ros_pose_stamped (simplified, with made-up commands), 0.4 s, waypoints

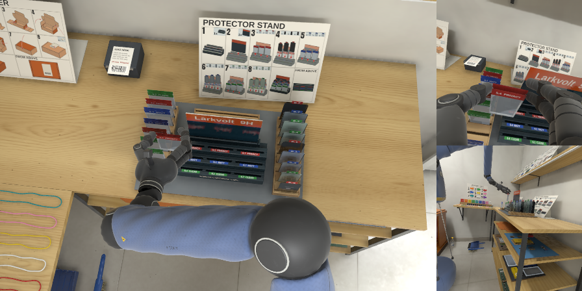R 903 37 1115, 88 -21 -42, -16 -98 15, 67, tips 0 -45 177, 15 43 178, -15 45 178. Base. Camera 447 -66 2200, 36 -3 -93, -10 -100 0
pose: {position: {x: 0.9026, y: 0.0367, z: 1.1154}, orientation: {x: 0.843, y: -0.029, z: 0.527, w: 0.105}}
gripper: {position: 0.0666}
thumb: {thumb_x: 0.0000, thumb_y: -0.0451, thumb_z: 0.1765}
index: {index_x: 0.0152, index_y: 0.0427, index_z: 0.1780}
middle: {middle_x: -0.0152, middle_y: 0.0452, middle_z: 0.1783}
base: {forward: 0.0000, left: 0.0000, turn_left: 0.000}

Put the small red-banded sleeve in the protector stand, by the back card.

pose: {position: {x: 0.9250, y: -0.0271, z: 1.0942}, orientation: {x: 0.843, y: -0.023, z: 0.527, w: 0.106}}
gripper: {position: 0.0513}
thumb: {thumb_x: 0.0000, thumb_y: -0.0430, thumb_z: 0.1768}
index: {index_x: 0.0152, index_y: 0.0424, index_z: 0.1780}
middle: {middle_x: -0.0152, middle_y: 0.0422, middle_z: 0.1781}
base: {forward: -0.0004, left: -0.0001, turn_left: 0.000}
